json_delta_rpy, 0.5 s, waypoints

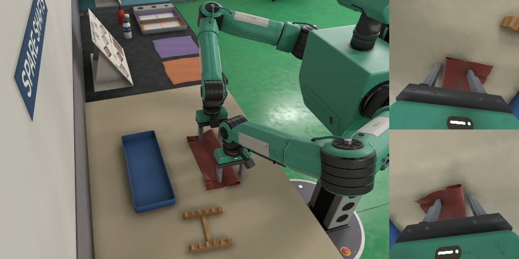R 519 -106 18, 1 1 -100, -100 1 0, 68. L 519 106 17, 0 0 -100, 100 -1 0, 68. Base. Camera 845 779 847, -22 -73 -65, -96 28 0

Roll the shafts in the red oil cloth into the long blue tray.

{"right": {"position": {"x": -0.1, "y": 0.0, "z": -7.4}, "rotation": {"roll": -0.6, "pitch": -0.2, "yaw": 0.3}}, "left": {"position": {"x": 0.4, "y": -0.4, "z": -6.8}, "rotation": {"roll": 0.2, "pitch": 0.2, "yaw": 0.2}}, "base": {"forward": 0.0, "left": -0.1, "turn_left": 0.0}}
